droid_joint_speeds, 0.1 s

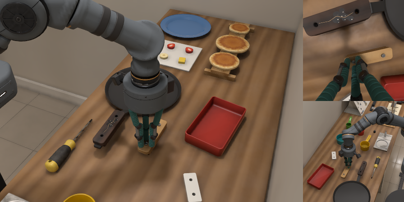R joints 42 -83 51 72 -18 66 -4, 526 201 36, 1 1 -100, -46 89 0, 17. Torso joints 779. Camera 758 -301 647, -30 70 -65, 91 40 1

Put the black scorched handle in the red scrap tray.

[-0.02, 0.02, -0.02, -0.01, -0.01, 0.03, -0.01, 0.87, 0.000]
